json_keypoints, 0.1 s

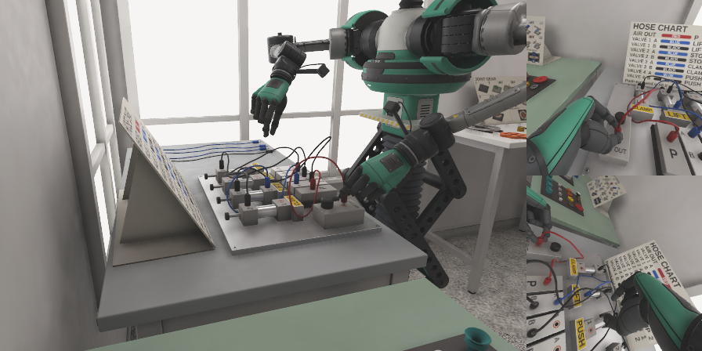R 463 83 185, 15 -4 -99, 66 75 6, 15, tips 15 26 124, 15 68 125, 6 44 74, -10 40 66, -21 39 59. L 350 302 83, 34 -54 -77, -86 -50 -3, 0, tips 16 -37 124, 16 -60 127, 7 -45 63, -10 -43 56, -22 -42 51. Base. Camera 743 958 365, -27 -91 -31, -96 29 0
{"right": {"points": [445.3, 87.7, 303.9, 451.4, 69.6, 184.2, 474.2, 95.4, 186.4], "thumb": [15.1, 26.2, 124.5], "index": [15.3, 67.5, 125.4], "middle": [6.2, 43.8, 74.4], "ring": [-9.8, 39.9, 65.8], "little": [-21.2, 38.9, 59.2]}, "left": {"points": [310.0, 366.2, 175.6, 341.7, 297.0, 82.3, 359.0, 307.1, 82.9], "thumb": [15.8, -37.4, 124.1], "index": [16.5, -59.5, 126.6], "middle": [6.8, -44.6, 62.9], "ring": [-10.1, -42.7, 56.0], "little": [-22.0, -41.9, 51.1]}, "base": [0.0, 0.0, 0.000]}

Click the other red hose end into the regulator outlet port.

{"right": {"points": [445.8, 87.9, 303.8, 451.7, 69.8, 184.0, 474.6, 95.7, 186.2], "thumb": [14.7, 25.7, 124.1], "index": [14.9, 67.4, 125.3], "middle": [6.1, 43.9, 74.6], "ring": [-9.9, 40.0, 65.8], "little": [-20.9, 38.9, 59.2]}, "left": {"points": [309.1, 366.6, 170.9, 340.6, 297.4, 77.6, 357.9, 307.5, 78.1], "thumb": [17.8, -63.9, 112.6], "index": [20.8, -30.4, 113.2], "middle": [6.7, -44.7, 62.8], "ring": [-10.2, -42.8, 55.6], "little": [-21.4, -41.1, 51.4]}, "base": [-0.1, 0.0, 0.000]}
